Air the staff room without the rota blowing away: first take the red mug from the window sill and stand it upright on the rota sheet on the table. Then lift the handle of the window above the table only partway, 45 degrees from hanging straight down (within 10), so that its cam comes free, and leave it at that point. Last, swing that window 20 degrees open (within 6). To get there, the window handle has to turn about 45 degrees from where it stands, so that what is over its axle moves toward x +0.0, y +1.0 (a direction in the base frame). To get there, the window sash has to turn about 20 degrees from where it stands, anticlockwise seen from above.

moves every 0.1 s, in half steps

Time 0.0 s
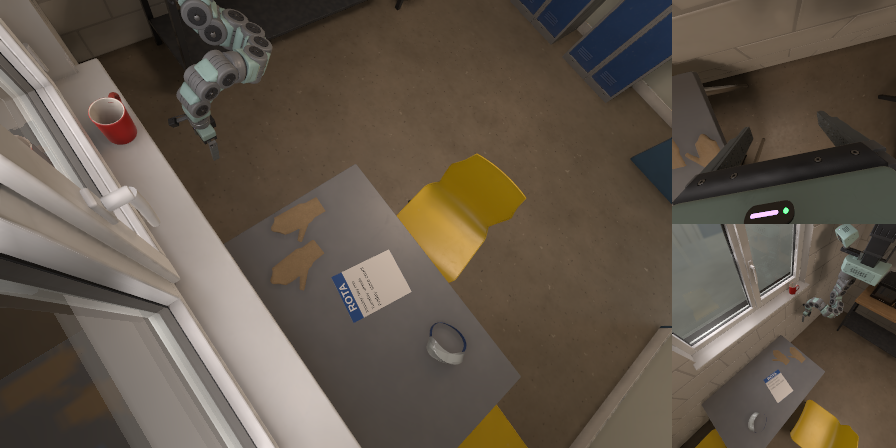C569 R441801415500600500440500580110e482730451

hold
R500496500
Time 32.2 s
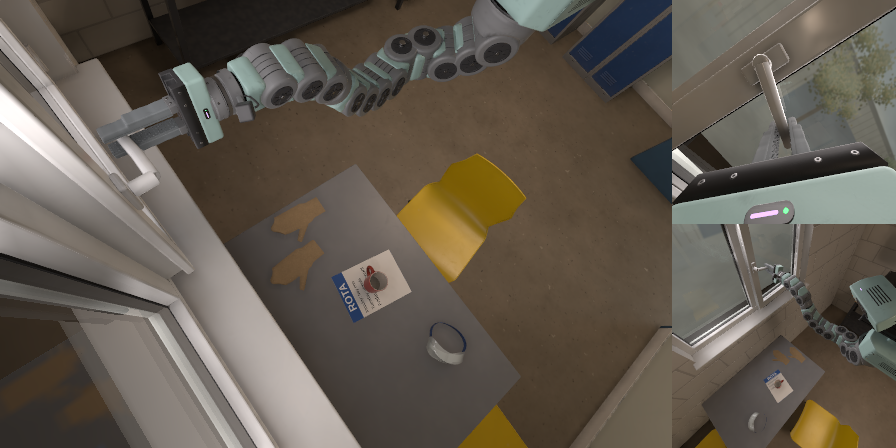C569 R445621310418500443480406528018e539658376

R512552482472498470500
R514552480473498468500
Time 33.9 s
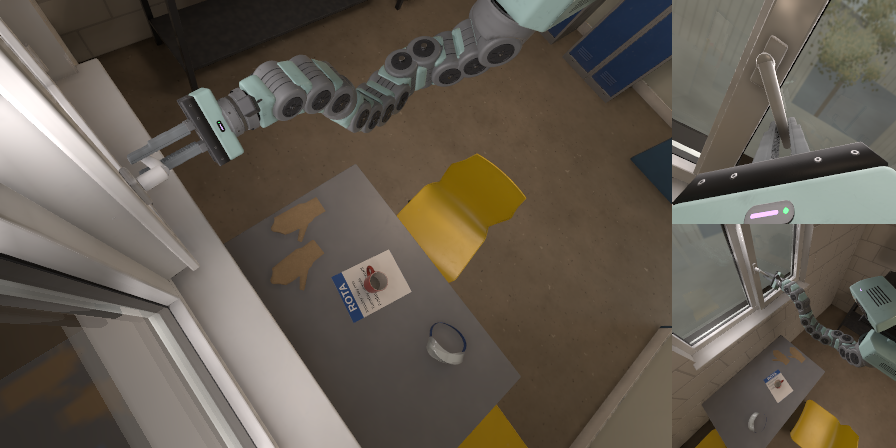C569 R452631307421506439453431555017e544667372

R532500527500490500500
R535500533500488500500
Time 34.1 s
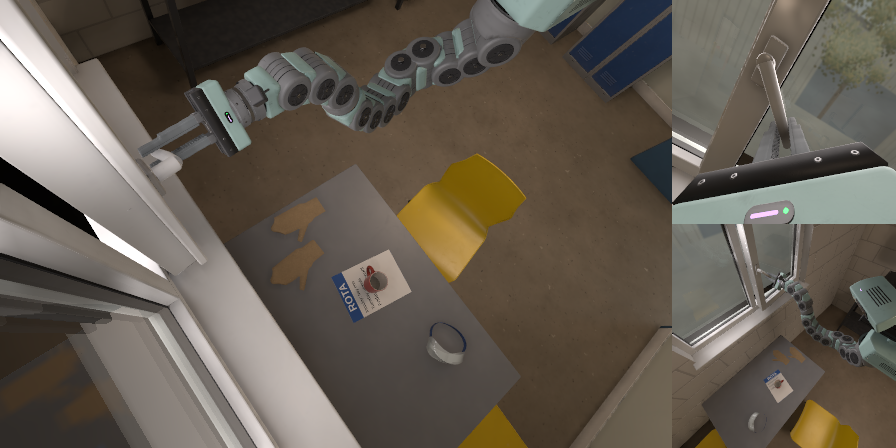C569 R456631311424506435450431552017e545669374

R535500537500488500500
R535500539500488500500
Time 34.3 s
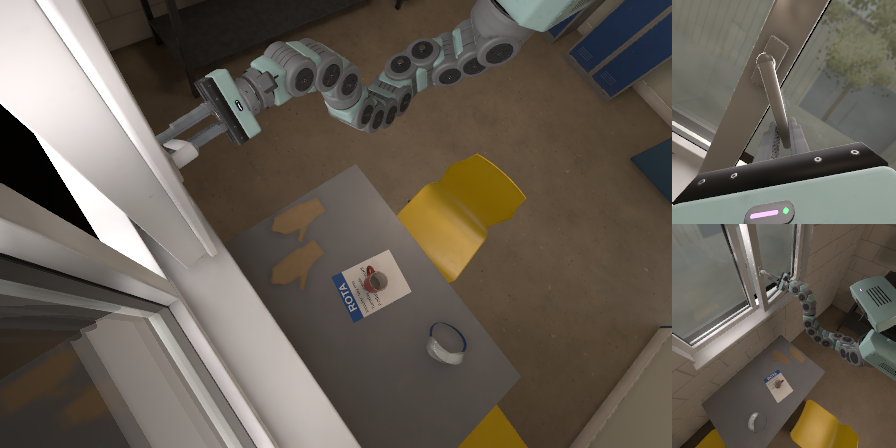C569 R460631316427506432448431549017e547670376

R533500539500488500500
R531500539500488500500
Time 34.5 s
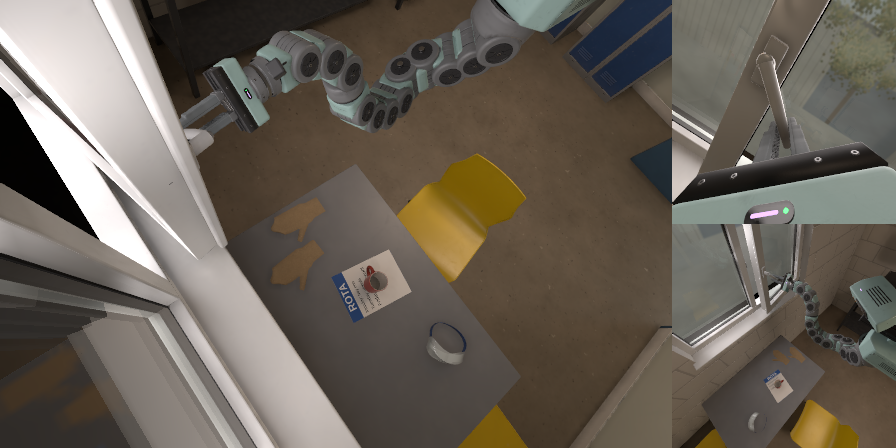C569 R463631320430506429446431548017e548671379

R529500539500488500500
R529500539500488500500e501498530
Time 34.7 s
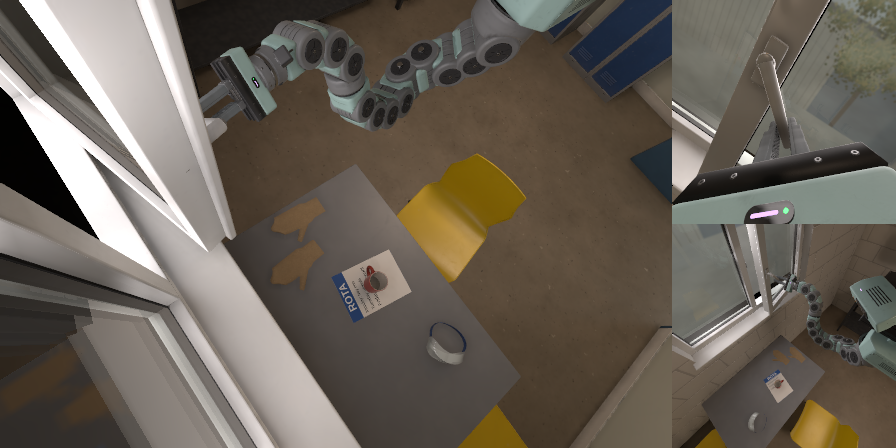C569 R467631325433506426444431545017e548672382

R525500536500488500500
R521500532500490500500
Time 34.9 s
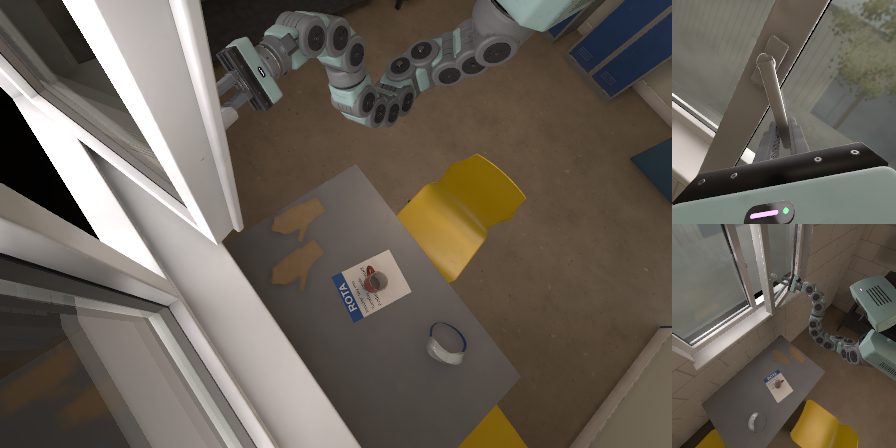C569 R471631330437506422441431542017e549672385

R516500522500492500500e488508526
R510500514e486510518
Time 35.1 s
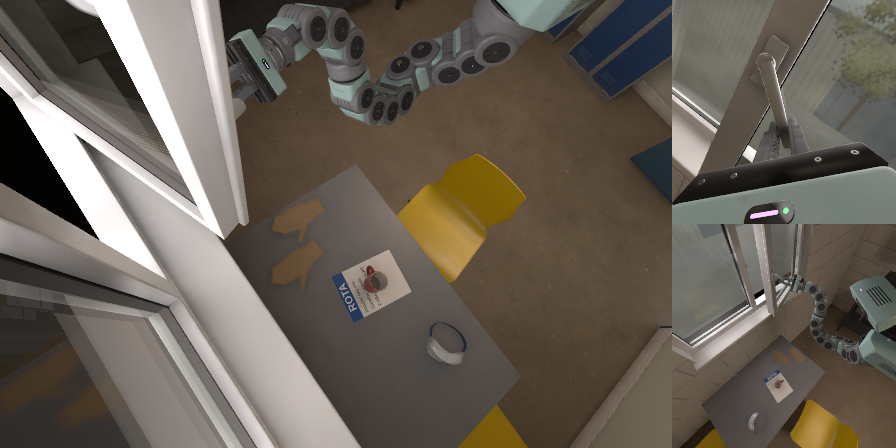C569 R473631333440506421440431540017e548673388

R504500506
R502500502498498500500
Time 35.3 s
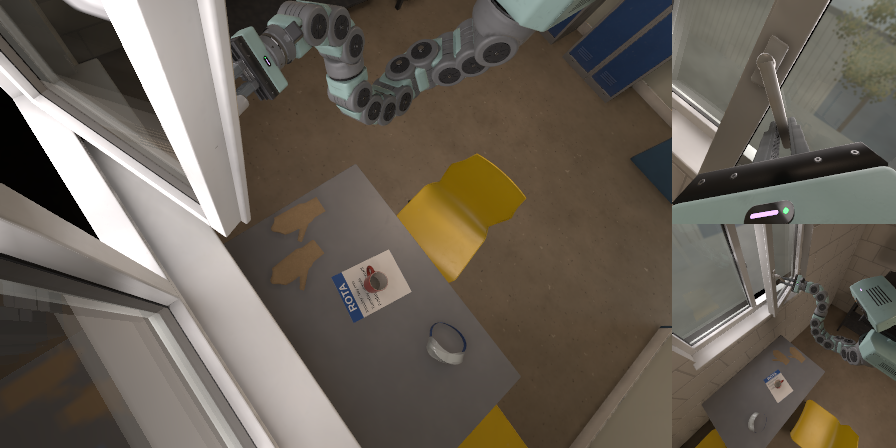C569 R474631334440506420440431539017e547673389

hold
hold
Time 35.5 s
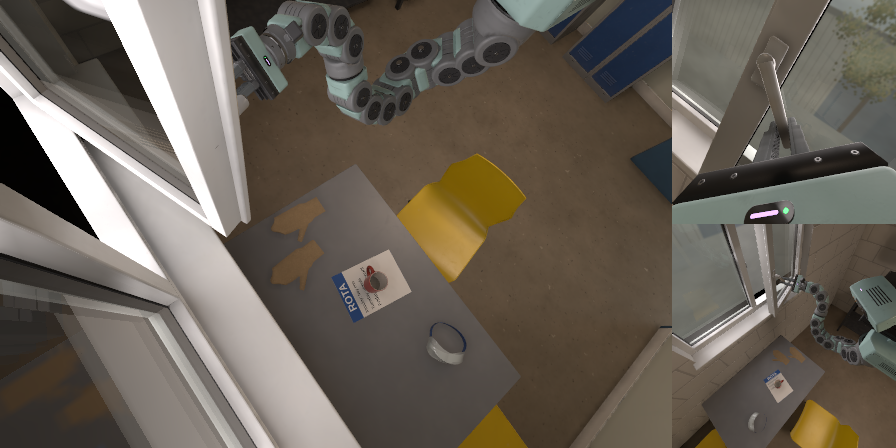C569 R474631334440506420440431540017e547673390

R500500500500500500527
hold
hold
